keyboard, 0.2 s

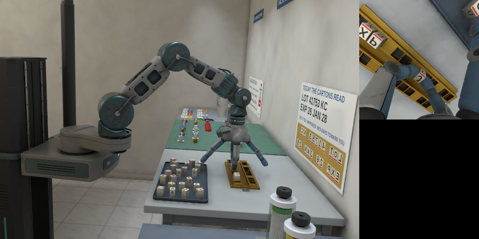R 226 400 1190, 0 100 0, 7 0 100, 13, tips 0 -15 158, 117 0 144, 0 17 158, -117 0 143. Base. Camera 437, 1 19 98, 100 -5 0

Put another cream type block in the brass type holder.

> r1 x1 thumb 0 -2 1 middle 0 2 0
